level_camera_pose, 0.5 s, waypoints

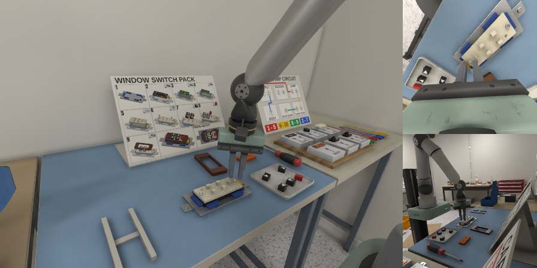R 110 292 478, 0 100 0, -99 0 13, 13. Camera 346, 2 36 93, 100 -6 0
R527573369500600500401500513013

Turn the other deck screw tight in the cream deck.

R527576370500600500401500513013
